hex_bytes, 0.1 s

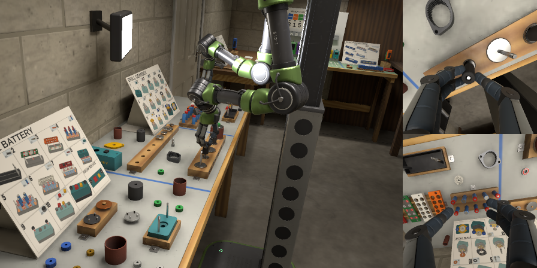R 66 439 1848, -1 100 0, -29 0 -96, 60, tips 0 -39 145, 12 38 147, -12 38 147. L 67 554 1329, -2 100 1, 73 1 69, 14, tips 0 16 145, 12 -17 147, -12 -15 147. Base. Camera 648, 3 36 93, 100 -8 0

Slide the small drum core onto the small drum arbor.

8008008008008008008578008008008008008008008008007FC801820800800800FEF800800800800800800800800800800800800
